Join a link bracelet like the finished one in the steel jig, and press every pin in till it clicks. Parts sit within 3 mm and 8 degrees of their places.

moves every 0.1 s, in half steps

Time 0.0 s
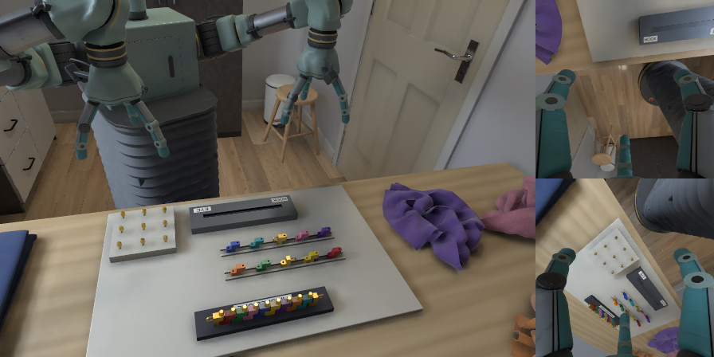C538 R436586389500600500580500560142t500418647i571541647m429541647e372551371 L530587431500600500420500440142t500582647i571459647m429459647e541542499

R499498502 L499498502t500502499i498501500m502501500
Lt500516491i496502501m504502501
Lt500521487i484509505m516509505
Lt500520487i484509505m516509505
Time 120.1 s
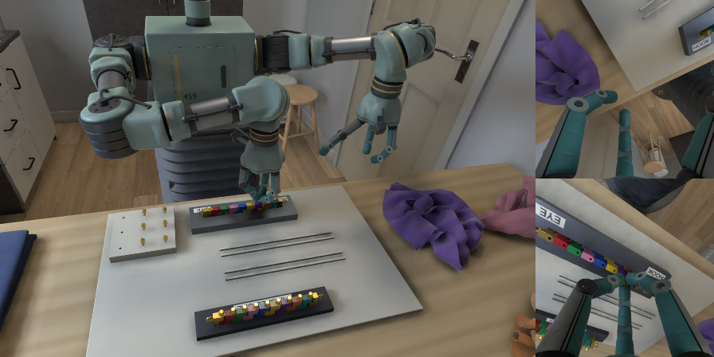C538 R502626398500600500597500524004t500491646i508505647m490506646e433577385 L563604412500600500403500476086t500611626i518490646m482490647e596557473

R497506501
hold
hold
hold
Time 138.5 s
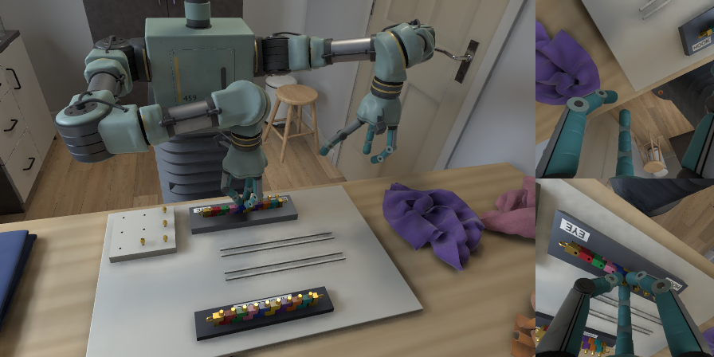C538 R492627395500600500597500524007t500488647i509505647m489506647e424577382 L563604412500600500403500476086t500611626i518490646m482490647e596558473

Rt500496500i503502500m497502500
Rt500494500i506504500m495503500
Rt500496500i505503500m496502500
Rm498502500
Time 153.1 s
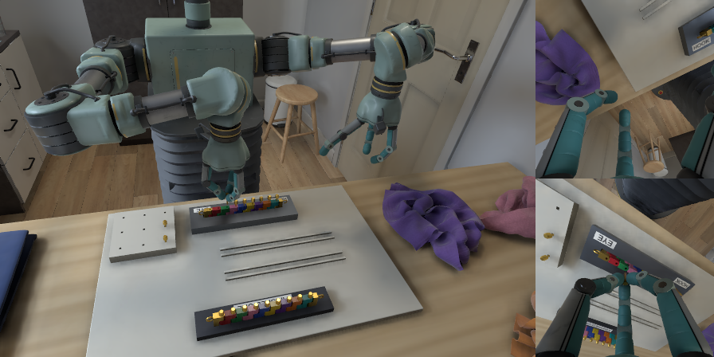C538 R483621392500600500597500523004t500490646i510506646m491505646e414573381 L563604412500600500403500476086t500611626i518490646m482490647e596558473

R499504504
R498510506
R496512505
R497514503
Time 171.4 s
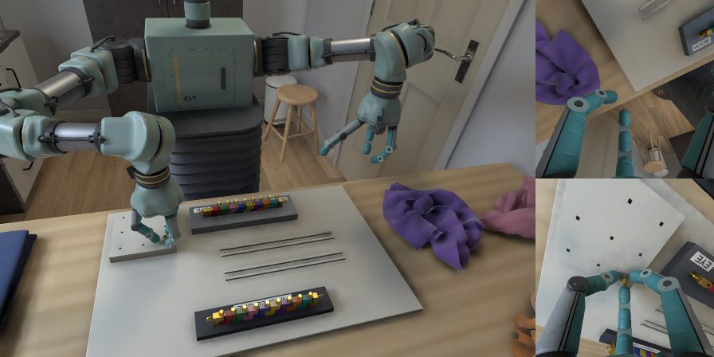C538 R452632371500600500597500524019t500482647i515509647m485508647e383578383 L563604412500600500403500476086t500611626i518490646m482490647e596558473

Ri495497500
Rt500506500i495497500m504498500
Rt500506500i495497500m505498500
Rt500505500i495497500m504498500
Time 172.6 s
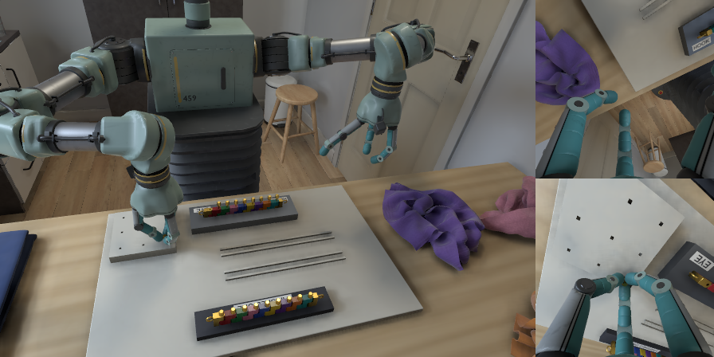C538 R452632371500600500597500524004t500490646i508504646m490506646e383577383 L563604412500600500403500476086t500611626i518490646m482490647e596558473

R520434520
R542430541
R566446563
R580466577
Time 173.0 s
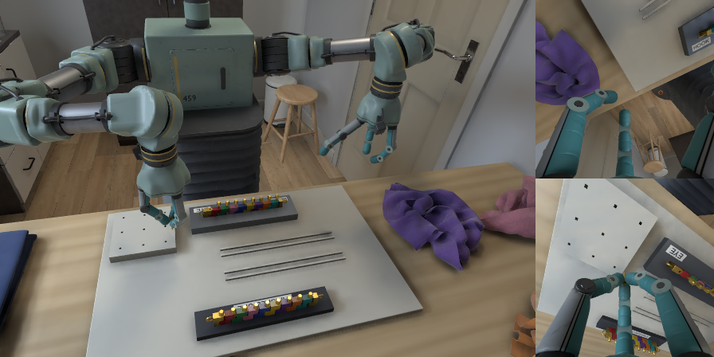C538 R457622375500600500597500523004t500490646i508504646m490506646e387571382 L562604412500600500403500476086t500611626i518490646m482490647e596558473

R583484580
R577492574
R561496559
R543498544501500498500
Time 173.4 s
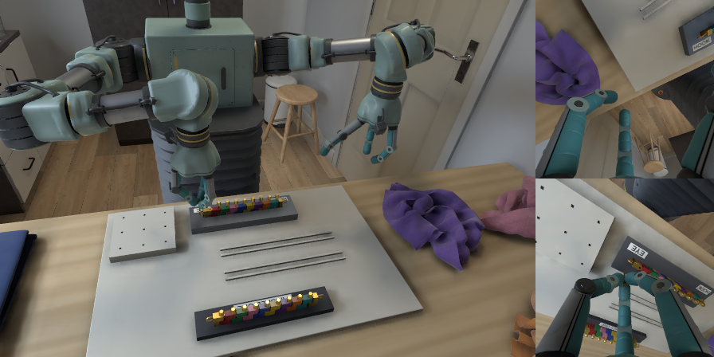C538 R469620387500600500597500524004t500490646i508504646m490506646e400571381 L563604412499600500403500476086t500611626i518490646m482490647e596558473

R526500529
hold
R504500508
hold
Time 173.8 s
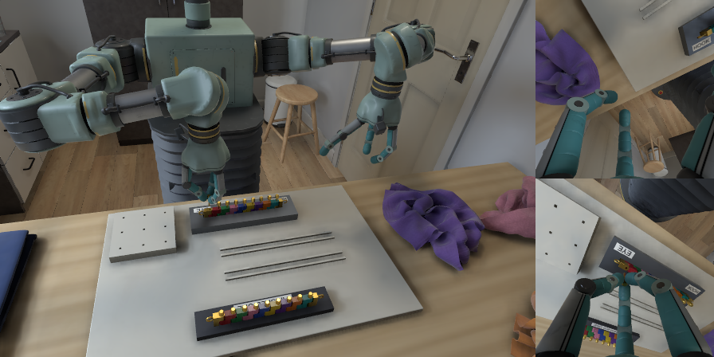C538 R473620390500600500597500523004t500490646i508504646m490506646e404572381 L563604412500600500403500476086t500611626i518490646m482490647e596558473

Ri492497495m508495495
hold
hold
R499500504
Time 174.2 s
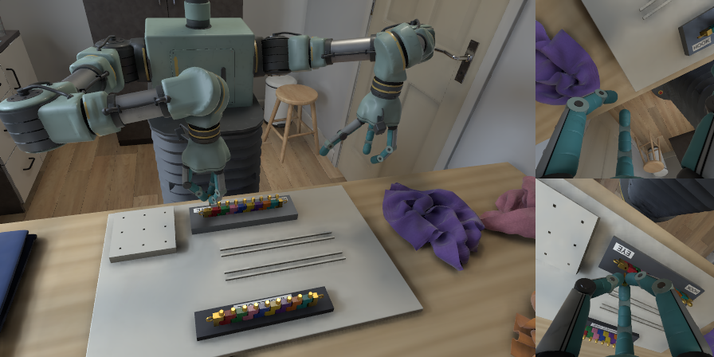C538 R473620390500600500597500524004t500490646i508505646m490505646e404572381 L563604412500600500403500476086t500611626i518490646m482490647e596558473

R499504504
R498508506
R498512506
R498512506
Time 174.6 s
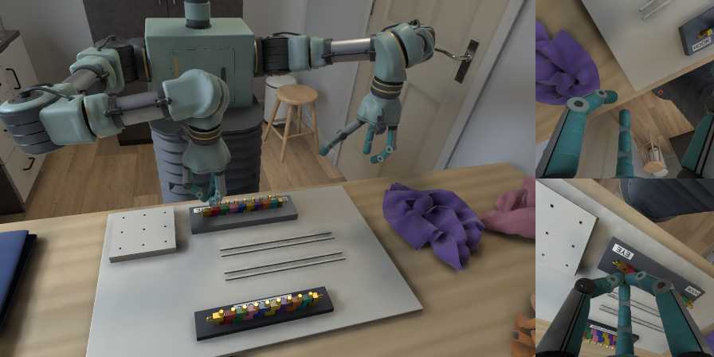C538 R473622391500600500597500524004t500490646i508505646m490505646e404573380 L563604412500600500403500476086t500611626i518490646m482490647e596558473

R497514503
R497514503
R497514501
R497514501
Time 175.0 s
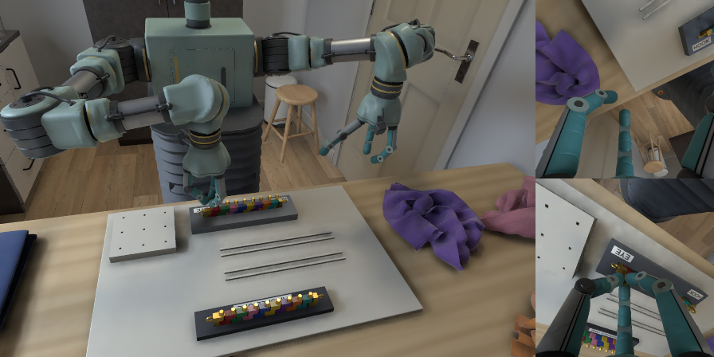C538 R473624391500600500597500524004t500490646i508505646m490505646e404575380 L563604412499600500403500476086t500611626i518490646m482490647e596558473

R497512501i492496497
R497512501
R497510501
hold
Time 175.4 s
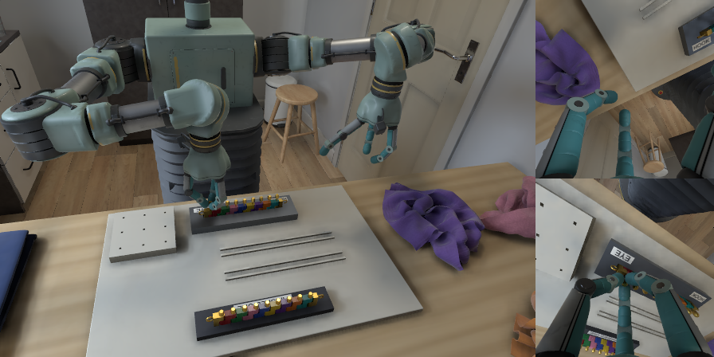C538 R473626391500600500597500524004t500490646i508505647m490505646e404576380 L563604412500600500403500476086t500611626i518490646m482490647e596558473

hold
hold
hold
hold
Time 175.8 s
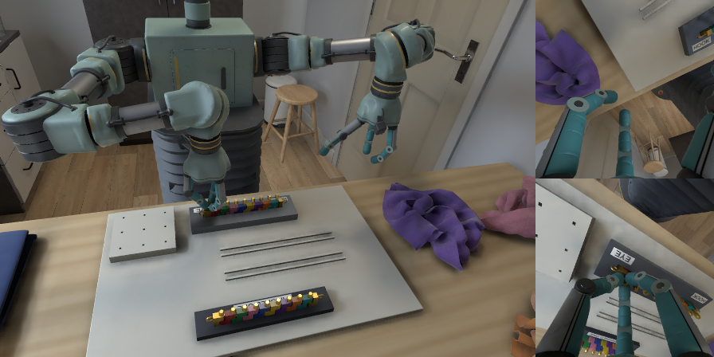C538 R473627391500600500597500524004t500490646i508505647m490505646e404577380 L563604412499600500403500476086t500611626i518490646m482490647e596558473

Rt500503499i496498498m504497498
Rt500501500i499500500m501500500
Rt500499500i501501500m499501500
Rt500497500i503501500m498501500
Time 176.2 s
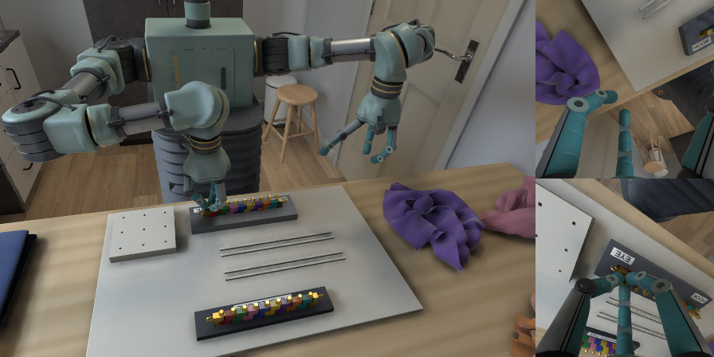C538 R473627391500600500597500524006t500490647i509505647m489506647e404577380 L563604412500600500403500476086t500611626i518490646m482490647e596558473

Rt500496500i503502500m497501500
Rm498501500
Ri503502500m499501500
Rt500499500
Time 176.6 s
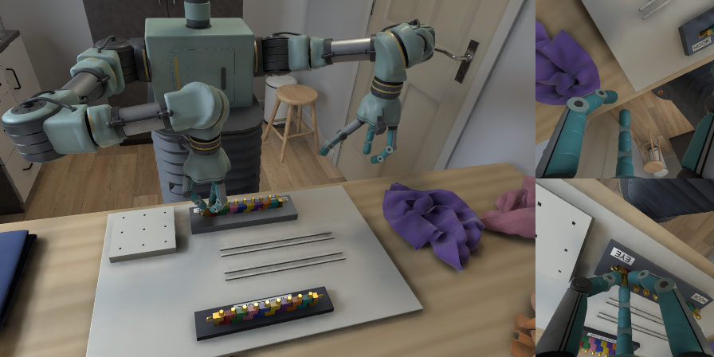C538 R473627391500600500597500524013t500486647i512507647m487507646e404577380 L563604412500600500403500476086t500611626i518490646m482490647e596558473

R497492503
R497484501t500499500
R497476501
R497470501
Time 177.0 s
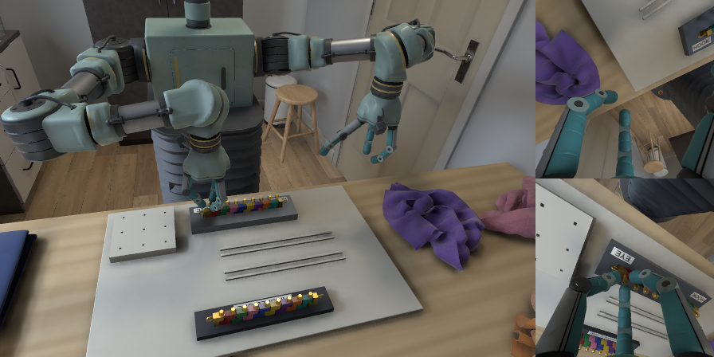C538 R473626391500600500597500524015t500485647i514508647m487508646e404576380 L563604412500600500403500476086t500611626i518490646m482490647e596558473

R497472501
hold
hold
hold
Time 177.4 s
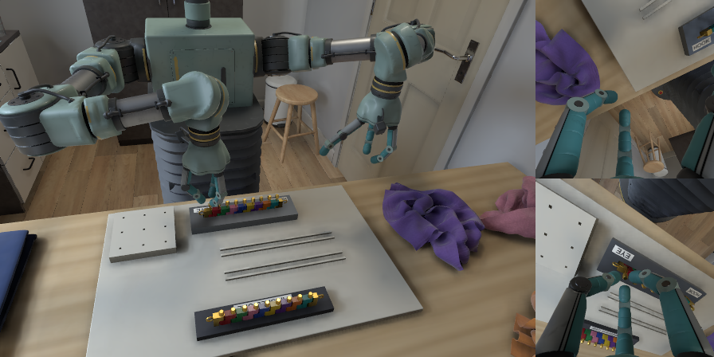C538 R473622391500600500597500524015t500485647i514508647m487508646e404573380 L563604412500600500403500476086t500611626i518490646m482490647e596558473

hold
R497496501t500504500i496497500m503498500
Rt500505500i495497500m504498500
Rt500505500i495497500m504498500
R497500501t500505500i495497499m504498500
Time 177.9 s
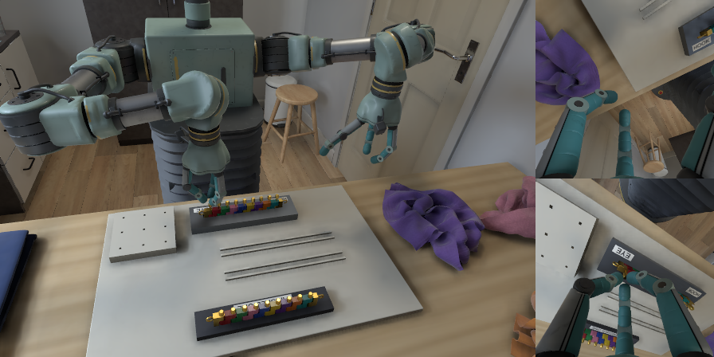C538 R473622391500600500597500524006t500489647i510505647m490506647e404573380 L563604412499600500403500476086t500611626i518490646m482490647e596558473

Rt500505500i495497499m504497500
Rt500505500i495497500m504497500
Rt500503500i498499500
Rt500505498i494497497m506497497
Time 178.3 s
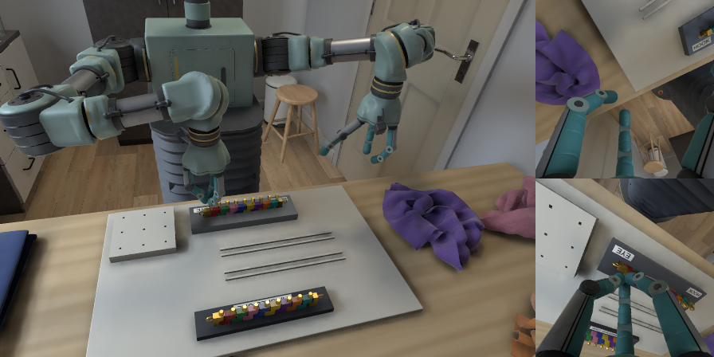C538 R473623391500600500597500524000t500493648i506504648m493504647e404573380 L563604412500600500403500476086t500611626i518490646m482490647e596558473

Rt500506497i493496496m507496496
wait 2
R499506504
R499512504
R497520503
R497522501
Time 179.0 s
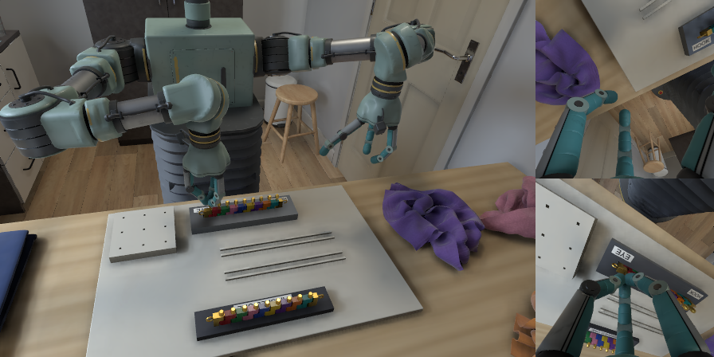C538 R473624391500600500597500524000t500493647i506504648m493504647e404575380 L563604412500600500403500476086t500611626i518490646m482490647e596558473

R497526503
R497528503t500507497i491495495m508495496
R494526504
Rt500507496
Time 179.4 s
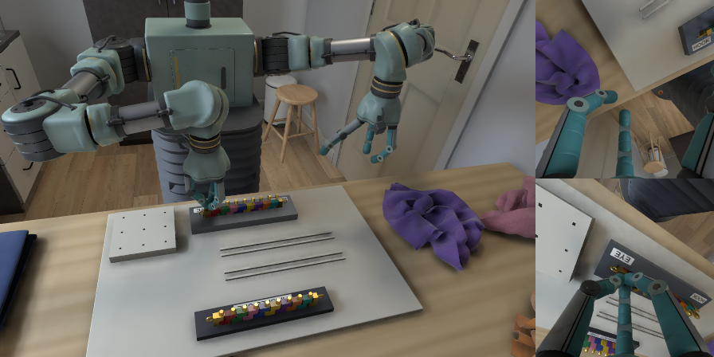C538 R473627391501600500597499524000t500494647i506502647m494503646e404577380 L562604413500600500403500476086t500611626i518490646m482490647e596558473

R497512501
Rm508496496
hold
Rt500507497
R496508500
R496490500
R497470501
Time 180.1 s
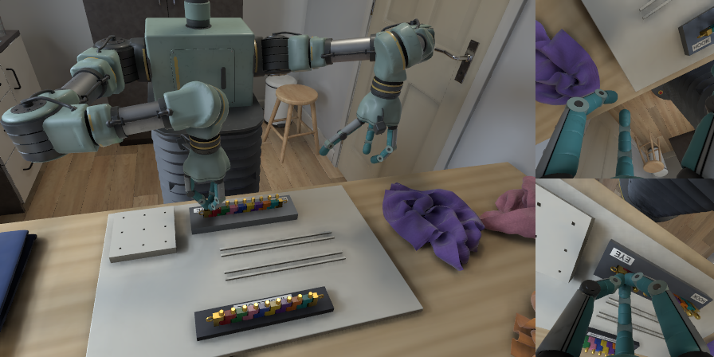C538 R473627391501600500597500524000t500494647i506503647m494504646e404577380 L563604412500600500403500476086t500611626i518490646m482490647e596558473

R507464505
R516464508
R524476511t500509496i489494494m509494495
R526488510t500510495i488493493m511493494
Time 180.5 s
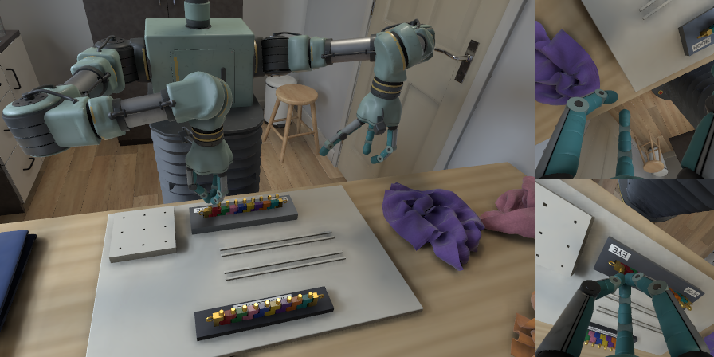C538 R475622392500600500597500524000t500493647i506503648m494504647e406573380 L563604412500600500403500476086t500611626i518490646m482490647e596558473

R519500505t500510494i487493492m512493493
R509508503t500511494i486492491m513492492
R502512501t500512493i485491490m514491491
R499514502t500510495i488493492m511493493
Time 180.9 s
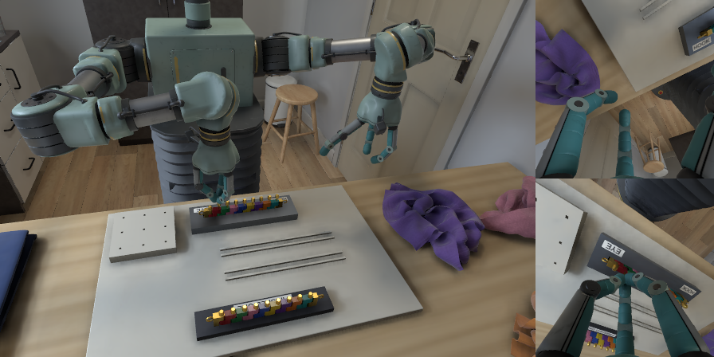C538 R478623392500600500597500524000t500494647i506503647m495504647e409574380 L563604412499600500403500476086t500611626i518490646m482490647e596558473

R497516501t500505497i494497496m505497497
R497522503t500504498i494497497
R497526503i494497497
R496530505m504498498
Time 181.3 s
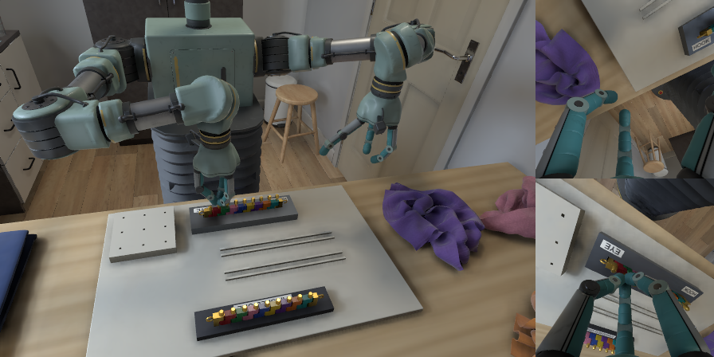C538 R478625392501600500597499524000t500493648i507503648m495503646e409575380 L563604413500600500403500476086t500611626i518490646m482490647e596558473

R497526503t500505497
R497518503
Rt500505497
Rt500513493i483492489m513493493
Rt500521487i475487480m521488484
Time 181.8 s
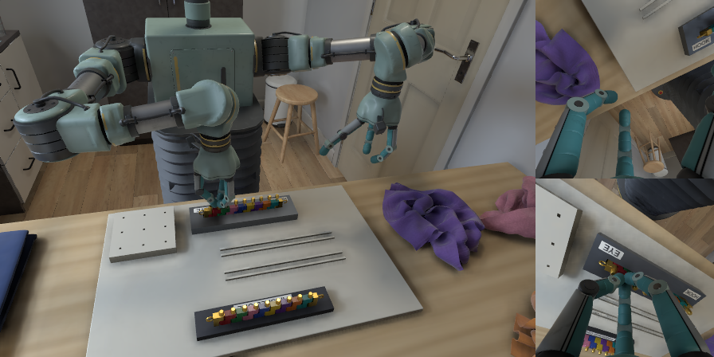C538 R478627392501600499597499524000t500493647i506502647m496503644e409577380 L563604413500600500403500476086t500611626i518490646m482490647e596558473

Rt500518490i478489484m518490488
R494510504t500513493i484492490m513493493
R494492504t500509496i489495494m508496497
R496472505t500508497i491496495m506496498
R505466504
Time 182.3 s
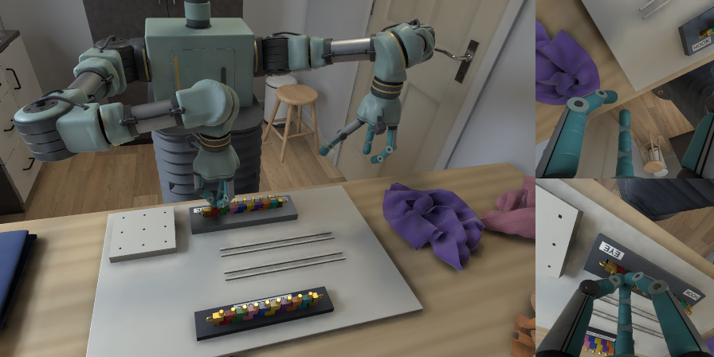C538 R478626392500600500597500524000t500493647i507503647m495503646e409576380 L563604412500600500403500476086t500611626i518490646m482490647e596558473

R518466504t500509496i489494494m509495496
R525478507t500510495i488494493m510494495
R527490508t500511494i487493492m511493494
R519500505i485492491m512492493
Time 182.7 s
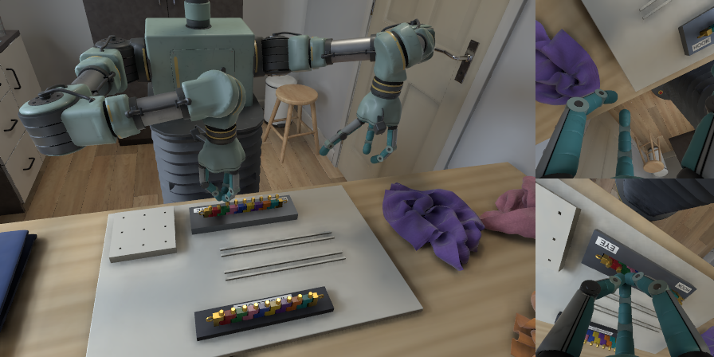C538 R481622393500600500597500524000t500493647i507503648m495504646e412573381 L563604412499600500403500476086t500611626i518490646m482490647e596558473

R510508502t500512493i484492490m513492492
R502512501t500513493i483491489m514491491
R497514501t500507496i491495495m506495496
R497516501t500505498i494497497m504497498
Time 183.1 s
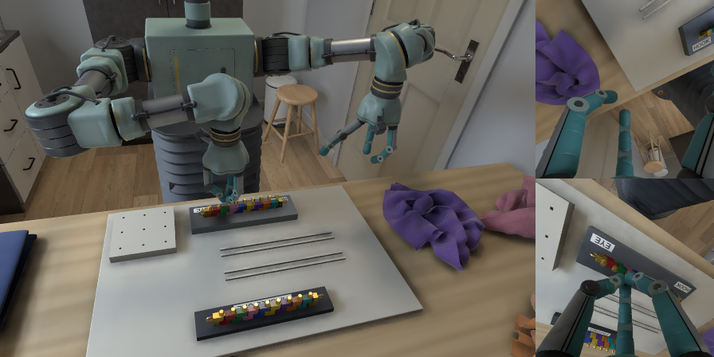C538 R483624393500600500597500524000t500493647i507503648m495504646e414574381 L563604412500600500403500476086t500611626i518490646m482490647e596558473

R497520503t500504497i494497496m504498497
R497524503t500507496i491495494m507496496
R497526503
R497524503
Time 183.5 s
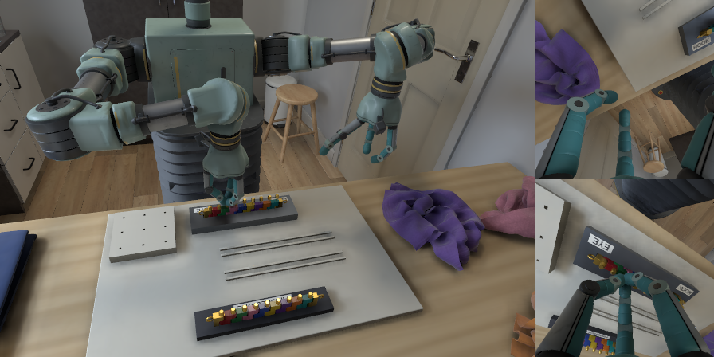C538 R483626393500600500597500524000t500494647i506502647m495504646e414576381 L563604413500600500403500476086t500611626i518490646m482490647e596558473

Rt500507497i491496495m507495496
hold
hold
R497490503
R497470503
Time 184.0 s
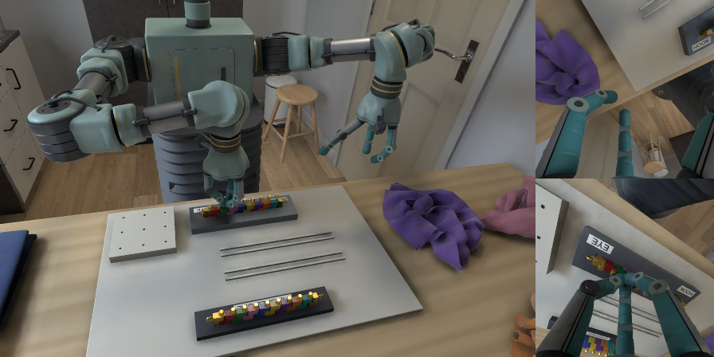C538 R483627393501600500597500524000t500494647i506503647m495504646e414576381 L563604412500600500403500476086t500611626i518490646m482490647e596558473

R507464505
R517464506i490495495m507495496
R524478509t500509496i489494494m509494495
R527490508t500510495i487494493m510493494
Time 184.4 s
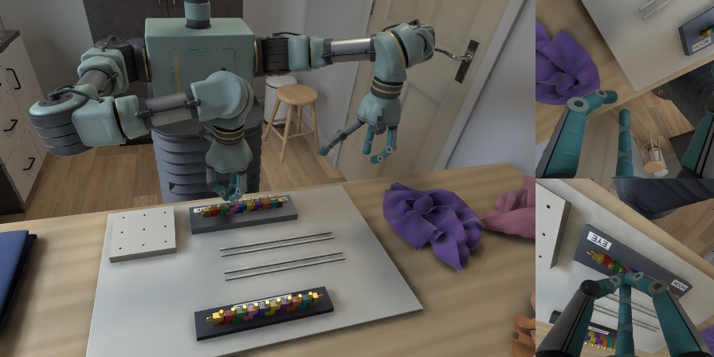C538 R485622394500600500597500524000t500493647i507503647m495504646e416573381 L563604412500600500403500476086t500611626i518490646m482490647e596558473

R519500505t500511494i486493492m511493493
R509508503t500511494i485492491m512492492
R501512503t500512493i484492490m513491491
R499514502t500510495i487493493m510493494
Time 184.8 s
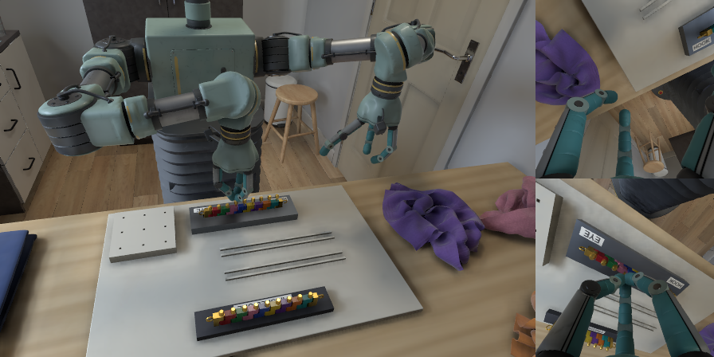C538 R487623394500600500597500524000t500494647i507503647m495504646e419574381 L563604412499600500403500476086t500611626i518490646m482490647e596558473

R497516501t500505498i494497497m504497498
R497520501t500504498i494498497
R497524503t500507496i490496495m507495496
R497526503i490495494
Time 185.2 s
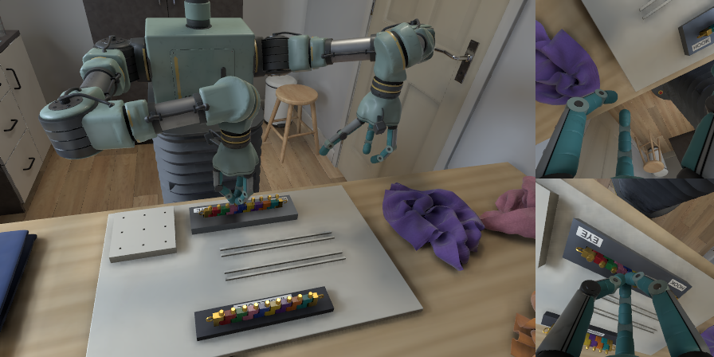C538 R487626394500600500597500524000t500494647i507503648m495504647e419575381 L563604413500600500403500476086t500611626i518490646m482490647e596558473

R497522503t500508496
hold
Rm507495496
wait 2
R497490503
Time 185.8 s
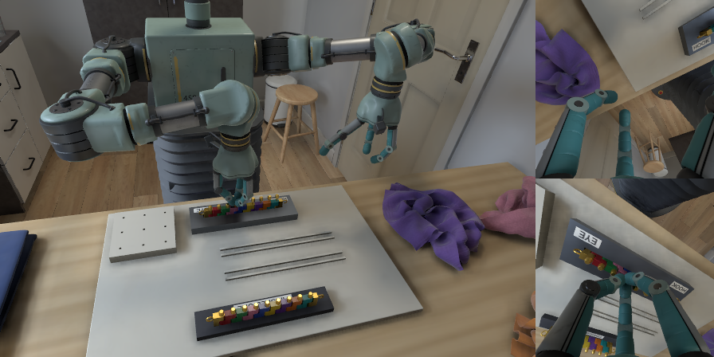C538 R488627394501600500597499524000t500494647i507503648m495504646e419576381 L563604412500600500403500476086t500611626i518490646m482490647e596558473

R497470503
R507464505
R517464506i489494494m508494495
R522478508t500509495i488494493m510493494
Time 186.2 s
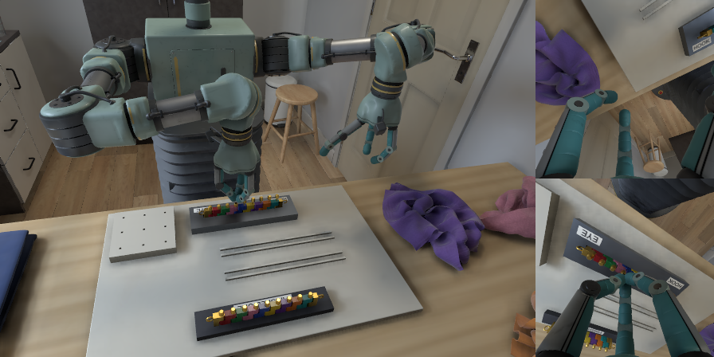C538 R489623395500600500597500524000t500494647i507503648m495504647e420573382 L563604412500600500403500476086t500611626i518490646m482490647e596558473

R525490507t500510495i487493492m511493493
R519500505t500511494i486492491m512492492
R509506503t500512494i485492491m513491492
R501510503t500512493i484491490m514491491
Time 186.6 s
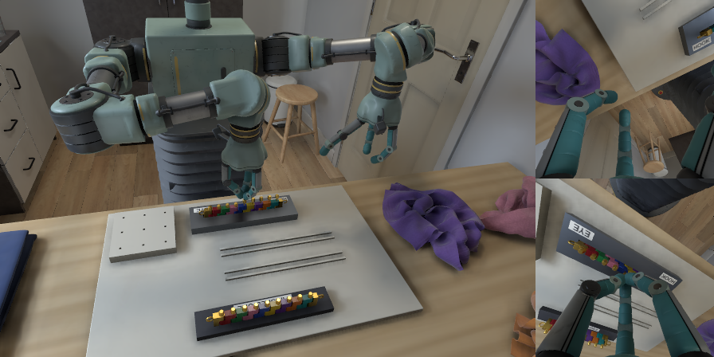C538 R492623395500600500597500524000t500494647i507503647m495504646e423573382 L563604412499600500403500476086t500611626i518490646m482490647e596558473

R497512501t500510495i486493492m511492493
R497516501t500504498i494497497m504497498
R497520501
R497524503t500507496i490495494m507495495
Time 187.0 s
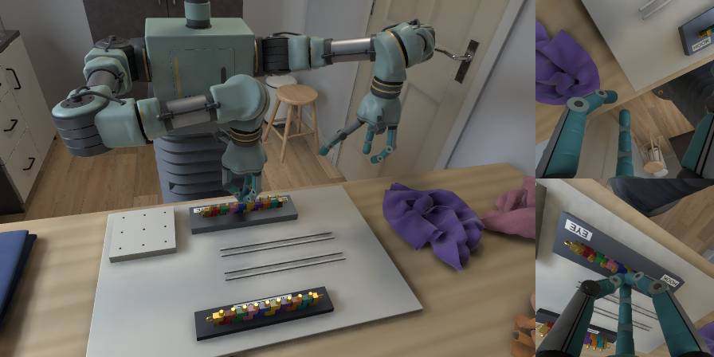C538 R492625395500600500597500524000t500493647i507503648m495504647e423574382 L563604412500600500403500476086t500611626i518490646m482490647e596557473

R497526503
R497522503t500508496
hold
Ri491495496m507495497
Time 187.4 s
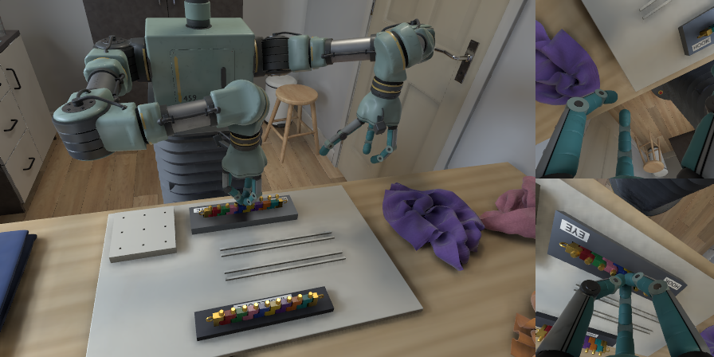C538 R492627396501600500597499523000t500494647i506503647m495504646e423576382 L563604413500600500403500476086t500611626i518490646m482490647e596558473

hold
Ri491495495
hold
R495508502
R495490502
R497472503
R507464505
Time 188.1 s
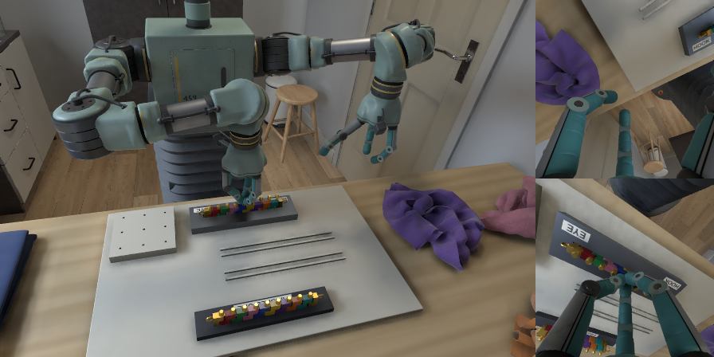C538 R492626396500600500597500523000t500494647i507503648m495504647e423575382 L563604412499600500403500476086t500611626i518490646m482490647e596558473

R517464506i489494494m508494495
R524478509t500508496i488494493m509494494e531492507
R527490508t500509495i487493492m510493493e531500507
R521500506t500510495i486493492m511492493e528510506
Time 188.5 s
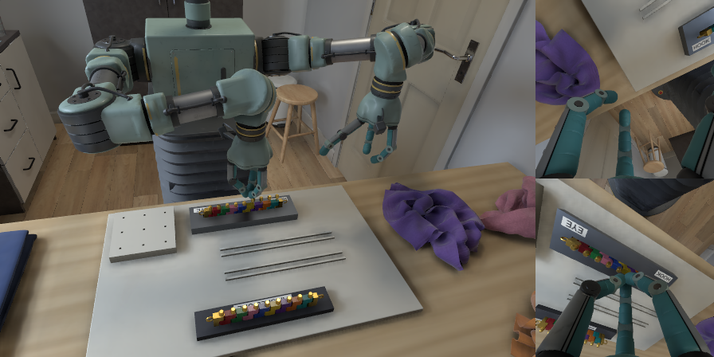C538 R495622396500600500597500524000t500494647i507503648m495505647e427573383 L563604413500600500403500476086t500611626i518490646m482490647e596558473

R511506504t500511494i485492491m512491492e514508503
R503510503t500512494i484491490m513491491e508514501
R497514501t500510495i487493492m511492493e500510500
R497516501t500504498i493497497m504496498e503516499
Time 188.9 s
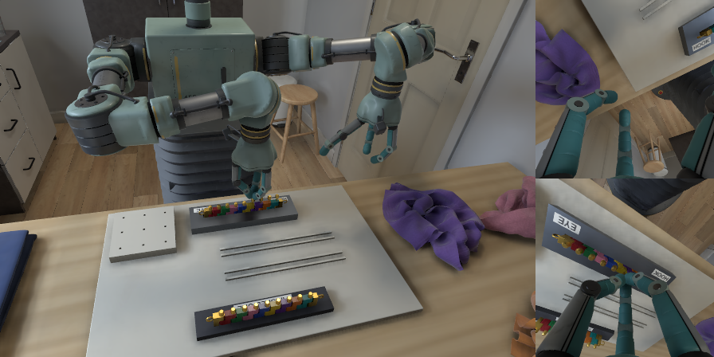C538 R497624397500600500597500524000t500494647i507503648m495504647e429574383 L563604412500600500403500476086t500611626i518490646m482490647e596557473

R497522501i494497496m504497497
R497522503t500507496i490495494m507495495
R497528503
R495524502i489494494m508494496
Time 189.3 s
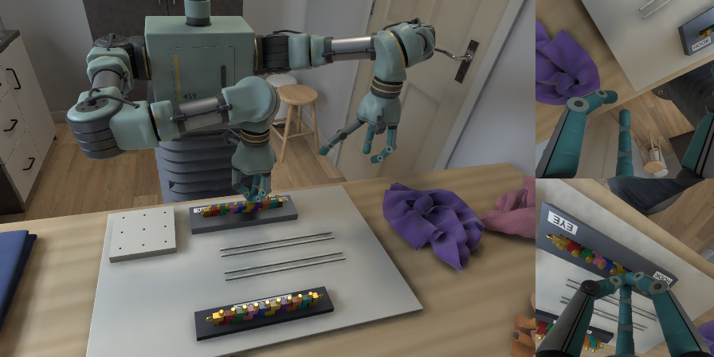C538 R497626397501600500597500524000t500494647i507504648m495504646e428576383 L562604413500600500403500477086t500611626i518490646m482490647e596557473

Rt500508496i488494493m509493495
Rt500509496i487493493
Rt500507497i490495494m507494496
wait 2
R497490503
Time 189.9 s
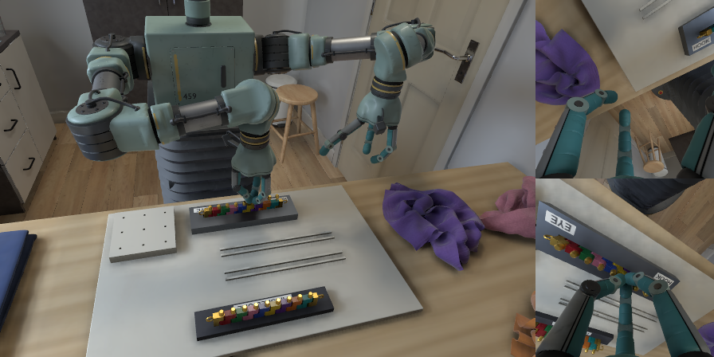C538 R497627397501600500597499524000t500494647i507504648m495505646e428577383 L563604412500600500403500476086t500611626i518490646m482490647e596557473

R499470504
R507464505
R517464506t500508496i489494494m508494495
R522478508i488494493m509493494
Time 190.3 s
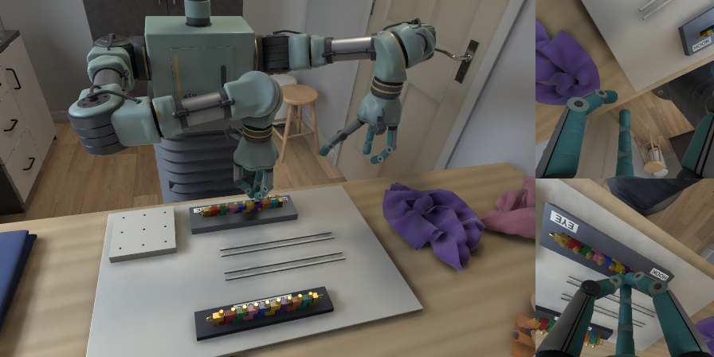C538 R499623397500600500597500524000t500494647i507504648m495505647e430574384 L563604412500600500403500476086t500611626i518490646m482490647e596557473

R524488509t500509495i487493492m510492493
R518500504t500510495i486492492m511492493
R509508503t500511494i485492491m512491492
R504512501t500512494i484491490m513491492
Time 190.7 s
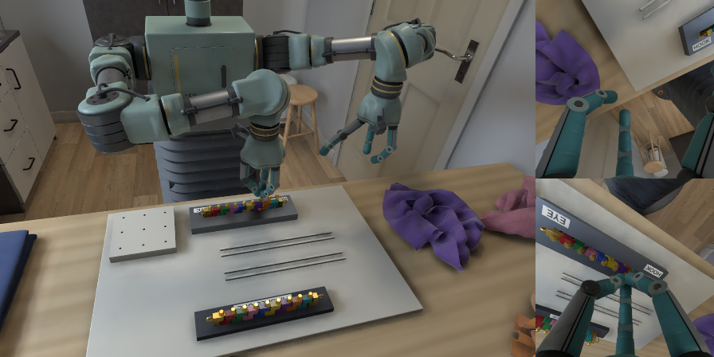C538 R502623398500600500597500524000t500494647i507503648m495505646e433573385 L563604412499600500403500476086t500611626i518490646m482490647e596557473

R499512502t500510495i487493492m511492493
R497516501t500504498i493497497m504496498
R497518503m504497498
R497524503t500507496i490495494m507495495
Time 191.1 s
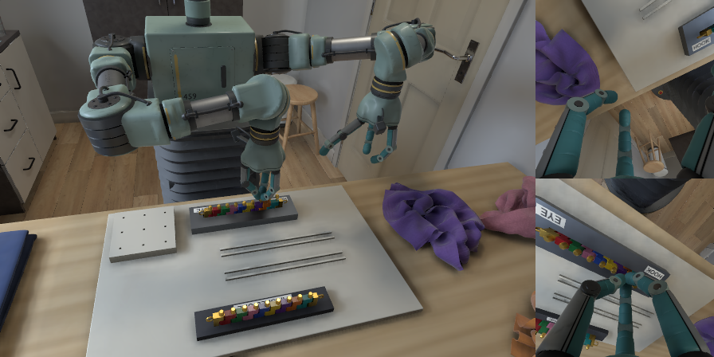C538 R502625398500600500597500524000t500494647i507504648m495504647e433575385 L563604412500600500403500476086t500611626i518490646m482490647e596557473

R497526503
R497522503i489494494m508494496
Rt500508496i488494493m509493495
Rt500507497i490495494m507494496
hold
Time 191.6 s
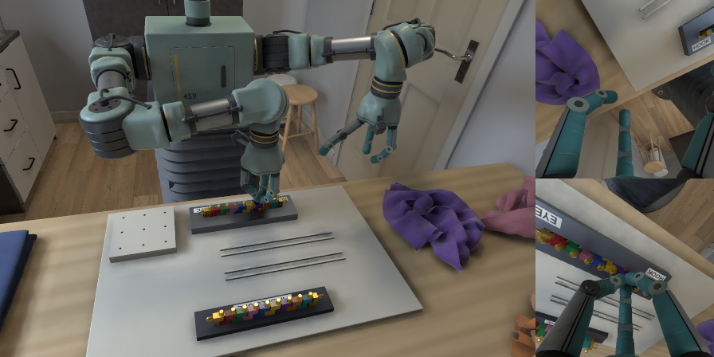C538 R502627398501600500597499524000t500494647i507504648m495505646e433576385 L563604412500600500403500476086t500611626i518490646m482490647e596557473

hold
R495490502
R497470503
R505464504
R518464504t500508496i489494494m508494495
